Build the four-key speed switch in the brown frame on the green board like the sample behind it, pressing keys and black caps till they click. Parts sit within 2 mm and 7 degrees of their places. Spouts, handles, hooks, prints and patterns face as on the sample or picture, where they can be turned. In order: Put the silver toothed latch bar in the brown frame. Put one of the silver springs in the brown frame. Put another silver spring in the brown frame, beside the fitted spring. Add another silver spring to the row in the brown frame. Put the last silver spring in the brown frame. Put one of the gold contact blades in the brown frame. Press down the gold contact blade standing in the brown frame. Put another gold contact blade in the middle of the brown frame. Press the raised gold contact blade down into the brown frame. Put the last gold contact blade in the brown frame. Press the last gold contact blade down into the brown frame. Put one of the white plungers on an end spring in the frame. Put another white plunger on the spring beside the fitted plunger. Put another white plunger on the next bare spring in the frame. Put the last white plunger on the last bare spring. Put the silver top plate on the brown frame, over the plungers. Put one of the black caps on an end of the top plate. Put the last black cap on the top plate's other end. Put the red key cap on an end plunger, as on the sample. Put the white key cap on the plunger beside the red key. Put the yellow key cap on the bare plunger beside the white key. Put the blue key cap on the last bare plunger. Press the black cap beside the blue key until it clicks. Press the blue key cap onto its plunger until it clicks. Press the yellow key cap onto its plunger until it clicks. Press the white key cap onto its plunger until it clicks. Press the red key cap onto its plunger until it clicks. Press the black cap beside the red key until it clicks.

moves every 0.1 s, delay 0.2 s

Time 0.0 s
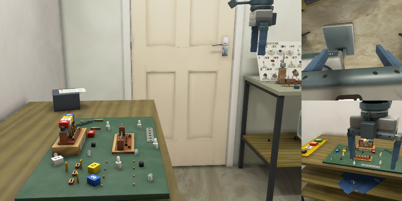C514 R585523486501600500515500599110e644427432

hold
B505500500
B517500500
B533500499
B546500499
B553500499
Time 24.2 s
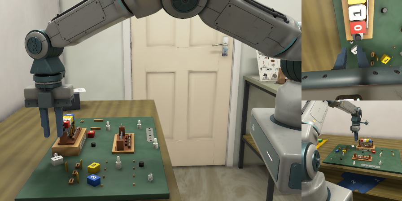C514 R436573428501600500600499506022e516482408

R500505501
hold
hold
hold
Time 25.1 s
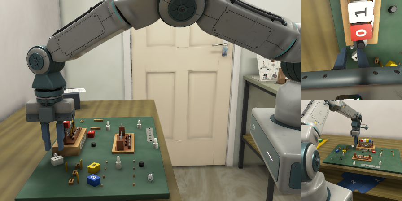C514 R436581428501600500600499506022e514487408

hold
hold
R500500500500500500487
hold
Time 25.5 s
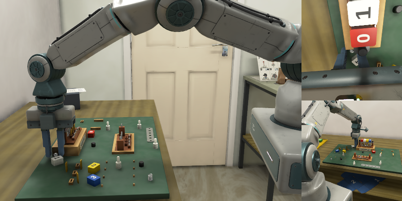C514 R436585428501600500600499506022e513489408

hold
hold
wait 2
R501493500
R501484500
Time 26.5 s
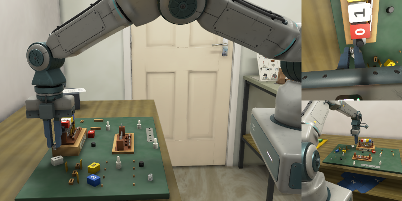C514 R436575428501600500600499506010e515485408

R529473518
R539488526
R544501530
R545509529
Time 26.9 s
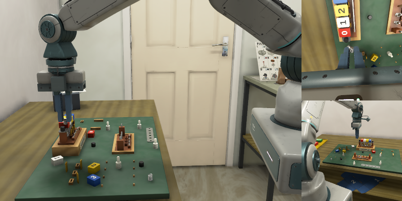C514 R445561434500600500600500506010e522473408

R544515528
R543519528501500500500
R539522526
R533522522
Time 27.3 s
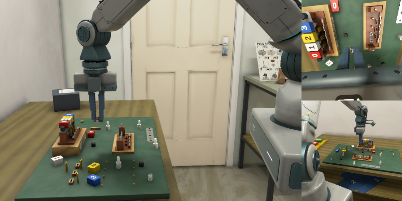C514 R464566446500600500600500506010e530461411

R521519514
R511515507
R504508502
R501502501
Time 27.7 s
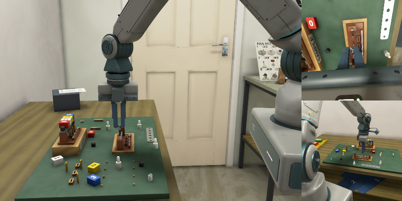C514 R476575454500600501600500506010e531458415

hold
hold
R500502500
R500504500
R500506500
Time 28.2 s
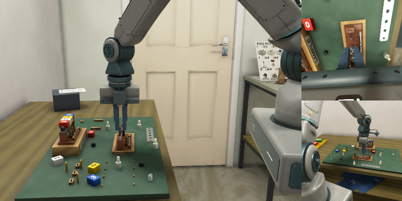C514 R477576454500600501600500506010e531458416

R500507500
R501510500
R501512500
R500510500
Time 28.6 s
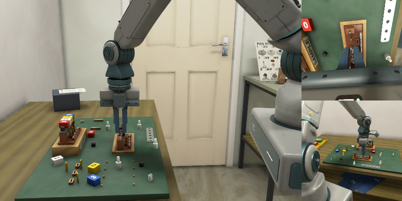C514 R477578454500600501600500506010e530459416

R500507500
R500504500
hold
hold
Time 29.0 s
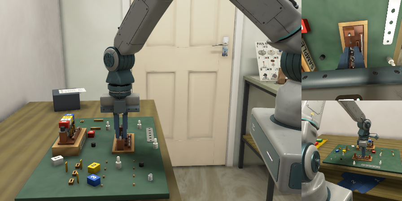C514 R477582454500600501600500506010e528461417

hold
R500500500500500500506
hold
hold
hold
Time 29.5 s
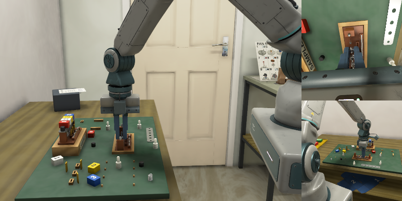C514 R477583454500600501600500506016e527462417

R500496501
R500491500
R502484496e508492493
R505477489
R509477476
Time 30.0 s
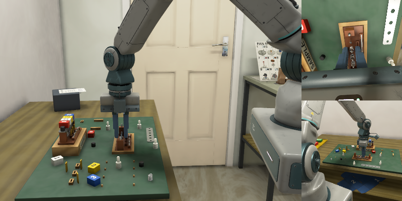C514 R477581454500600501600500506016e528461417

R514483464
R518490455
R520495452
R520498452499500499506
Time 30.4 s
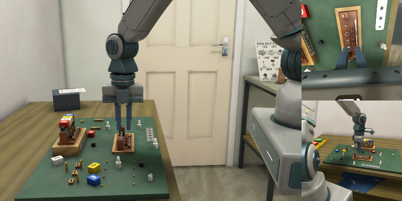C514 R481573445500600501600500506016e536454410

R519501453
R519504453
R520506452
R519509455
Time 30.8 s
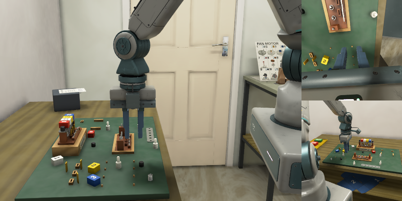C514 R489571424500600500600500506022e546450401

R517512460500500500500e512504477
R512513470
R508512481
R503508492
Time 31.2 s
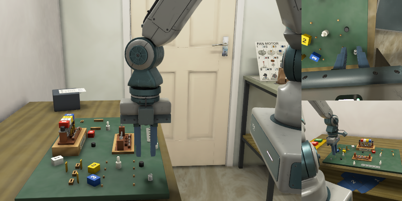C514 R497575405500600500600500506022e553449391

hold
R500500500
hold
hold
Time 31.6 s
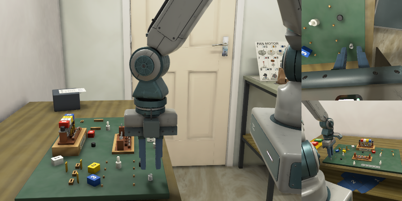C514 R499579399500600500600500506022e553451388

R499507500
R499513500
R499513500
R499510500
R500506501
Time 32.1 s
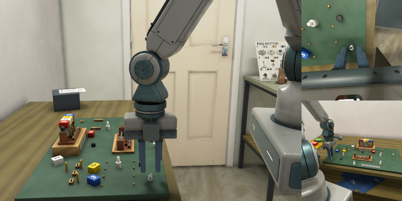C514 R499581400501600500600499506022e551453388

R500502500
hold
R500500500500500500487
R500500500
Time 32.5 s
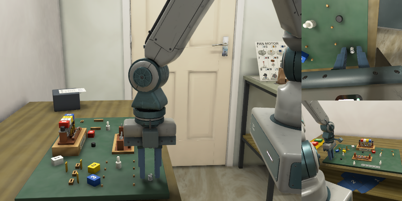C514 R498584400500600500600499506022e549454388

hold
hold
R500500500500500500497
R500500500500500500507
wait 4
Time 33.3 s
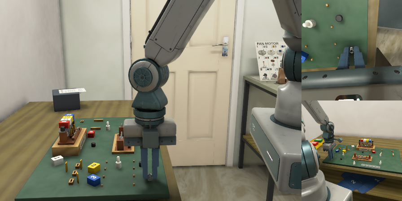C514 R498584399500600500600499506010e549454388

R500494501
R499487503
R495483514
R490482527
R486484539500500500500
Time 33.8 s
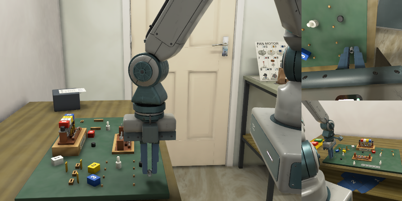C514 R498581400500600500600500506010e551453388

R483487546
R482490548
R482492549
R482495550
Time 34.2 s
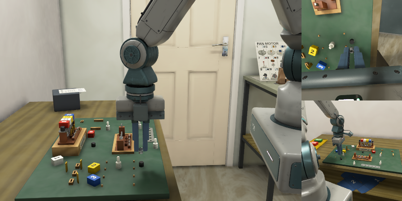C514 R492574418500600500600500506010e548450396

R482497550
R481498549
R482500548e480511521
R483503545
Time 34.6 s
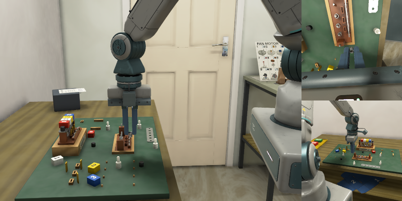C514 R484572439501600500600499506010e540452407

R485506540
R490508528
R495508515
R498505505
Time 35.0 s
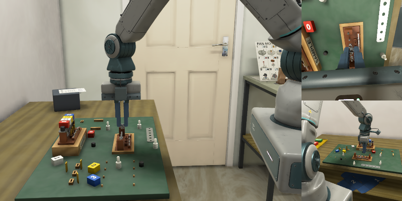C514 R477574458501600500600499506010e532457416

hold
R500500500
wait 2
R500502500
R500504500
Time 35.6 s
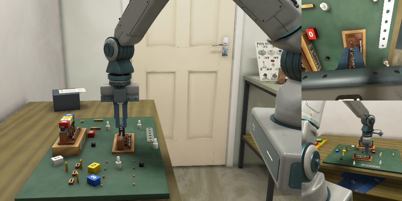C514 R476576460501600500600499506010e529459419

R500506500
R500507500
R500509500
R500511500
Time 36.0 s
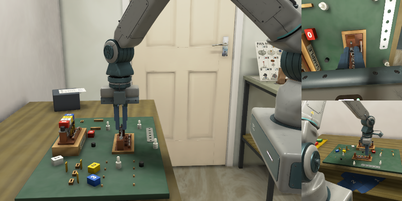C514 R476578460501600500600499506010e528460419

R500511500
R500508500
hold
hold
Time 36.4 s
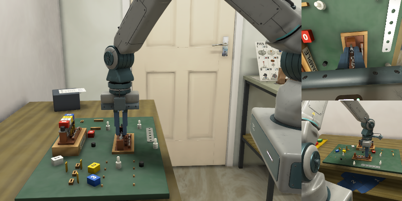C514 R476582460501600500600499506010e526462420

R500500500
hold
R500500500500500500510
R500500500500500500506
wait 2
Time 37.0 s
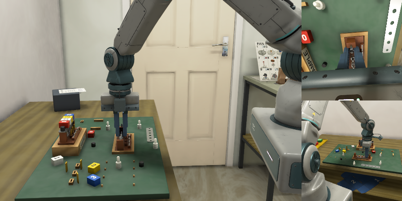C514 R476583460501600500600499506021e526463420

R500499500
R500494500
R500488498
R495483488
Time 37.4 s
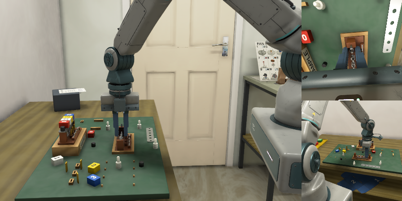C514 R476582460501600500600499506016e526463420

R490481475
R484484463500501500500
R481488457
R480492454500501500500
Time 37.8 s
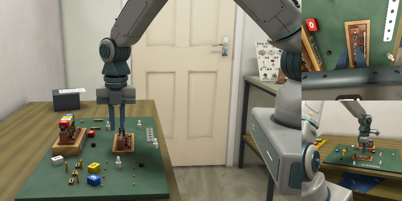C514 R473575452500600500600500506016e529460416

R480495453500502500497e501509473
R480498453e500512473
R480501453500502500500e499514476
R482504457e497515480
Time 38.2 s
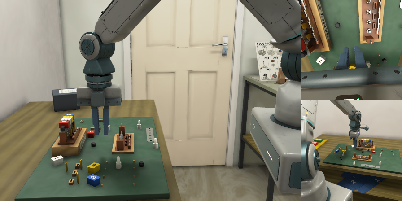C514 R465572433501600501600499504013e531462405

R484507463e496515483
R489509475
R494509487
R498506496499501500500
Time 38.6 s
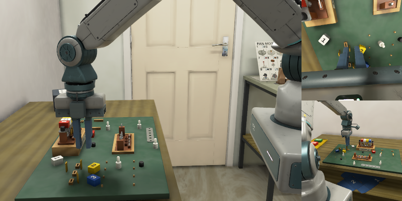C514 R457574415501600501600499502013e530468396

hold
hold
hold
hold
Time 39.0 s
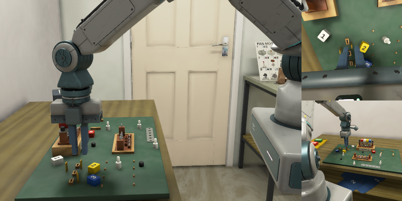C514 R456576413501600500600499501013e528471394

R500506501
R500512501500501501500
R500514500
R500510500
R500505500
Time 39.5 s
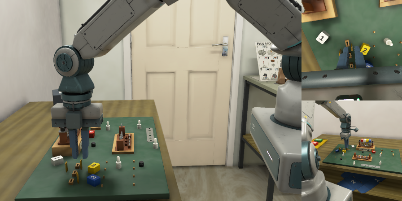C514 R456580413500600500600500500013e528472395

R500502500
hold
R500500500500500500487
hold
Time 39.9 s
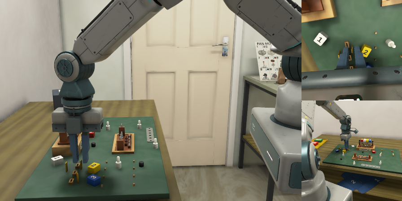C514 R456582413500600500600500500013e527473394

hold
hold
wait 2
R502495502
R504489505
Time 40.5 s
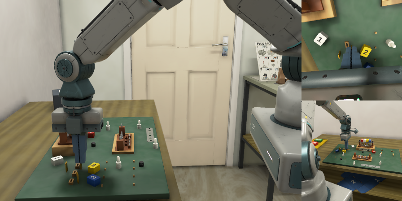C514 R456582413500600500600500500001e527473394

R510483512501499501500
R517479521502499503500
R523477529502498505500
R526478534503498506500
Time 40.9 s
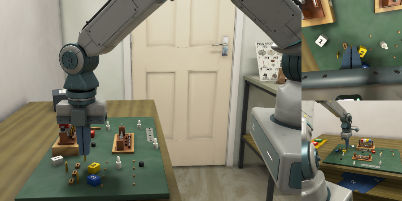C514 R458578416499600501600501501001e529469395

R528481537504498507500
R529486537504498507500
R529493538503498507500
R527502537503498507500
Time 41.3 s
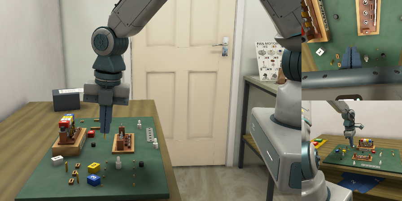C514 R471568431489599505599511505001e539455401

R521515528503498505500
R513524517502499503500
R506523508
R502516503
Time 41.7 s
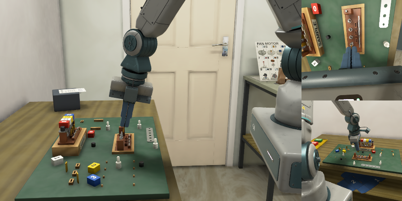C514 R481571445480597509598520508001e544447411

R501508500
hold
hold
hold
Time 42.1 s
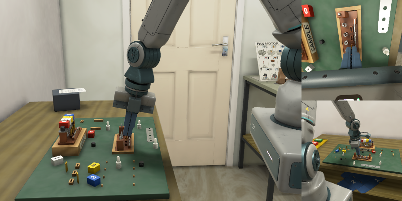C514 R482577446479597509598520508001e540449415

R499502500
R499504500
R499504500
R500503499
R501502498
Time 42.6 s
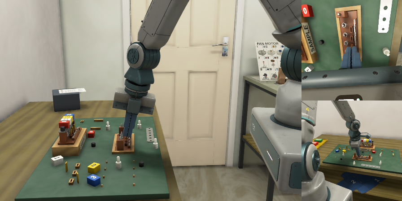C514 R482578446479597509598520508001e540450415

R502502497500500499500
R501502498497500494500e495507491
R499501499495500488500
R497501500494501486500
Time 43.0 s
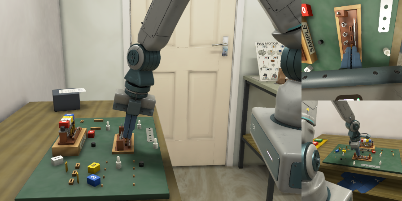C514 R482578446479597509598520508001e539450414

R497501501494501487500
R498502501496500491500
R499503501
R500503501
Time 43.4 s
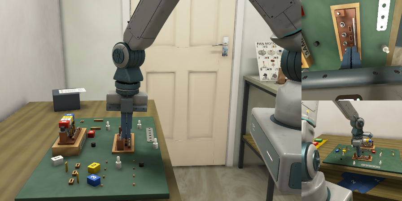C514 R481579446497600501600502506001e534456412

hold
hold
hold
R500502500500500501510
R500502500500500500507
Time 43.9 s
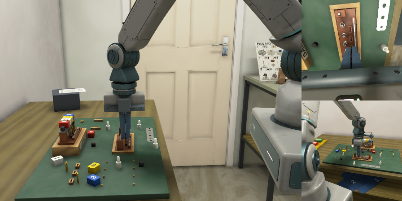C514 R481579446501600500600499506001e532458412

hold
R500500501
R500497501
R500492501
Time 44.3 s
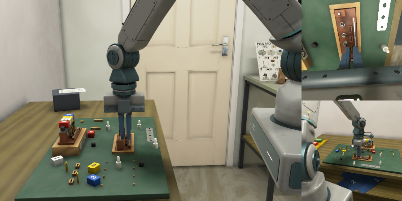C514 R481580446501600500600499506006e532458412

R502491500
R505496501
R505501501
R502504500
